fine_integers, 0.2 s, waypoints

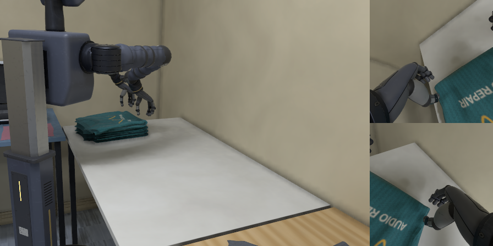R 608 -77 131, -9 6 -99, 82 -56 -11, 41, tips 15 19 124, 21 75 126, 4 75 125, -13 75 121, -27 78 109. L 735 111 131, -10 6 -99, -82 56 12, 42, tips 15 -18 124, 21 -75 126, 4 -75 126, -13 -75 122, -28 -78 109. Base. Camera -1016 -1005 603, 89 37 -27, 40 -92 5
60823,-7705,13078,-26894,-14260,804,4120,1487,1877,12413,2086,7496,12551,413,7497,12527,-1275,7530,12123,-2728,7754,10916,73480,11082,13127,14444,-27207,-1558,4170,1457,-1830,12439,2094,-7482,12581,401,-7518,12569,-1290,-7534,12193,-2779,-7763,10937,0,0,0

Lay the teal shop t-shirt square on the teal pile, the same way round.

60850,-7705,13635,-26929,-14273,786,4087,1549,1876,12483,2081,7475,12548,416,7518,12595,-1271,7526,12108,-2722,7773,10914,73472,11038,13677,14454,-27220,-1484,4162,1469,-1804,12441,2090,-7489,12578,404,-7525,12565,-1287,-7540,12189,-2769,-7815,10933,0,0,4
